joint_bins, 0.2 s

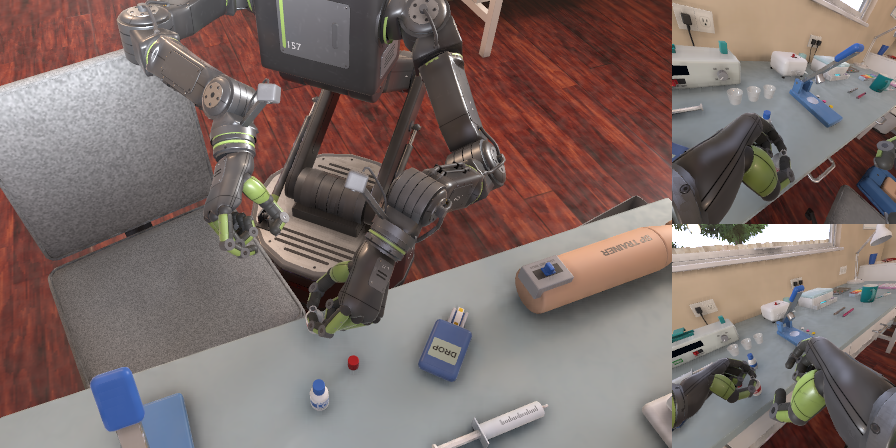R joints 98 0 -88 65 -128 46 -74, 638 191 119, 22 71 -67, 98 -17 14, 20, tips 17 22 107, 17 71 108, 6 43 74, -10 40 66, -21 39 60. L joints 57 37 -23 79 52 -66 59, 681 271 55, 34 -67 -66, -88 -47 1, 0, tips 18 -35 106, 19 -55 108, 7 -45 63, -10 -43 56, -22 -42 51. Torso joints 173. Camera 1031 474 720, -59 -27 -76, -41 91 -1

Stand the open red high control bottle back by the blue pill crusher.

146 133 131 127 159 153 98 53 128 128 128 128 128 128 128 128 128 128 128 128 128 128 128 140 112 119 113 97 131 152 1 128 128 128 128 128 128 128 128 128 128 128 128 128 128 128 128
